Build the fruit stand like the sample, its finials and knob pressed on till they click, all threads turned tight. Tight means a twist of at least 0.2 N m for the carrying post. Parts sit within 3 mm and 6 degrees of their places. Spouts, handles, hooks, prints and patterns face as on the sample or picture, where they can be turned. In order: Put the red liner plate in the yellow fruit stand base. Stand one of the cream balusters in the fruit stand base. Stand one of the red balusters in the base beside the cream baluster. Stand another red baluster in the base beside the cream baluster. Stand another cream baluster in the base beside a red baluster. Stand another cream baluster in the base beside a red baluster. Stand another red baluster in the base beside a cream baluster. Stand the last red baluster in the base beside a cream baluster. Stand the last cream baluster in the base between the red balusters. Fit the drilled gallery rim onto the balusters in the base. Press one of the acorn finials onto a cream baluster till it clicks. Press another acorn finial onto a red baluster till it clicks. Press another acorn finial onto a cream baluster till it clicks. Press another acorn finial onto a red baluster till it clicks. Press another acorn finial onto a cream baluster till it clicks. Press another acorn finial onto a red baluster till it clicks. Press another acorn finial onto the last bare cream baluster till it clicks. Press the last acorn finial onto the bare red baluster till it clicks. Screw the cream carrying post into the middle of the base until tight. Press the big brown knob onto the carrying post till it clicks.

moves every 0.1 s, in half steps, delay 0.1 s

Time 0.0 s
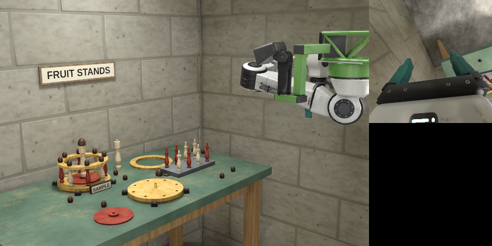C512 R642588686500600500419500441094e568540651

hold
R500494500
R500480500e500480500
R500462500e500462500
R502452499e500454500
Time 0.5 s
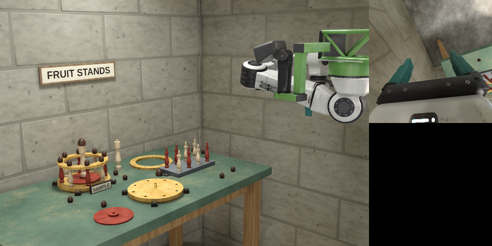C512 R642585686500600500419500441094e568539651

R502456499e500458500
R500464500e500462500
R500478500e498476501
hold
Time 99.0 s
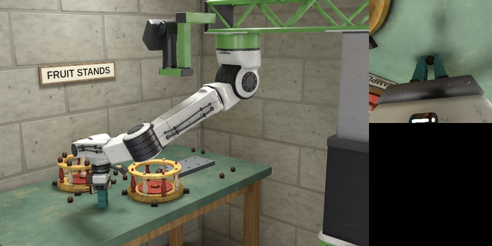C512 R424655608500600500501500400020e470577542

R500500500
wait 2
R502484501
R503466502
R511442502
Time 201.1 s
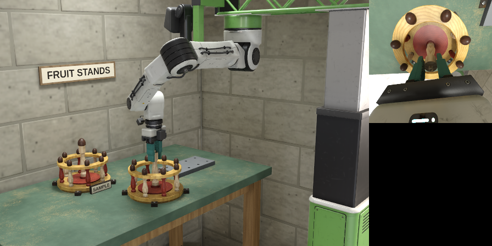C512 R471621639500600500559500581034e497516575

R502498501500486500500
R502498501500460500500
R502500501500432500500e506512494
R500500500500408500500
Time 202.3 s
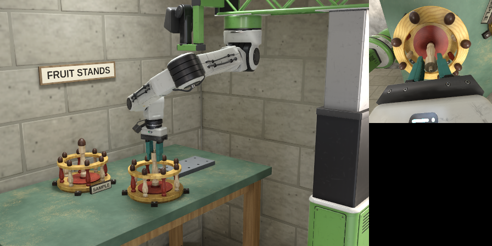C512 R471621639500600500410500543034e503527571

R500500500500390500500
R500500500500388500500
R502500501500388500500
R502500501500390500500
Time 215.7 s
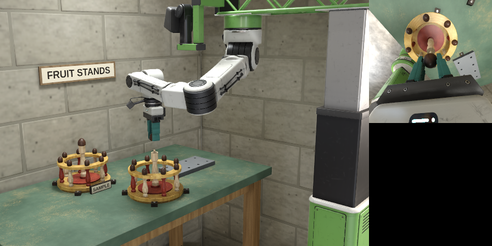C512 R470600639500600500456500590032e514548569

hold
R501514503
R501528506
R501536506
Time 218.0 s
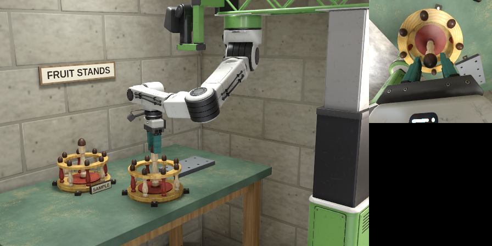C512 R471612640500600500456500590048e515554571

R500472500
R500452500
R500436500500500500522
R500430500
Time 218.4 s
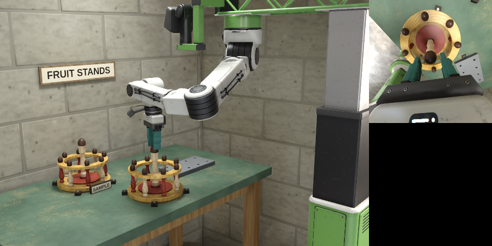C512 R470606640500600500456500590048e514551570

R502434501
R502448501
R500466500500500500500
R500484500
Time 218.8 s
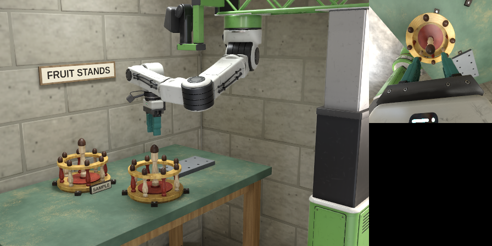C512 R471593640500600500456500590058e511544569

hold
hold
R500500500
hold
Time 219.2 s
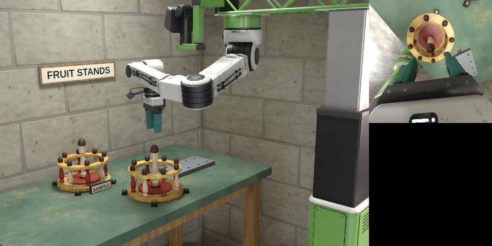C512 R471591640500600500456500590070e511543569

hold
hold
hold
hold
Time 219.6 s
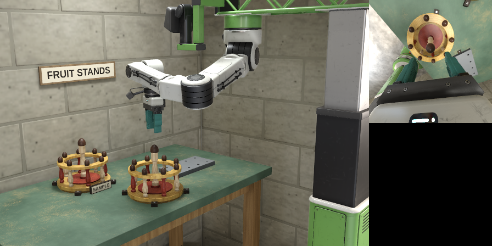C512 R471591640500600500456500590070e511543569

hold
hold
hold
hold
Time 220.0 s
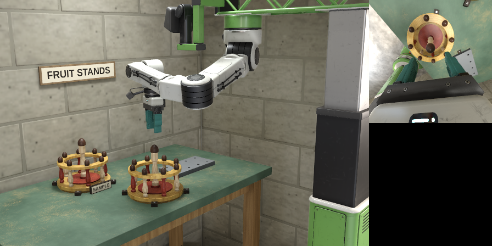C512 R471591640500600500456500590070e511543569

done
